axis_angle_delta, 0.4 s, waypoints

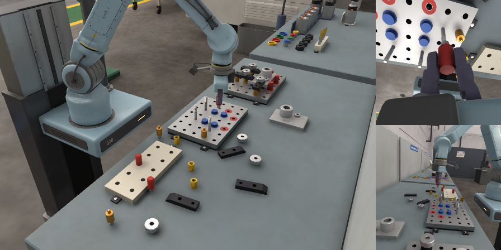R 495 175 164, 1 0 -100, 43 -90 1, 19. Base. Camera 871 -672 667, -42 72 -56, 86 51 0

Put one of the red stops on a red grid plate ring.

position: 1.3 3.1 -5.2; rotation: 0.85 -0.53 0.07 0.2; gripper: 0.0
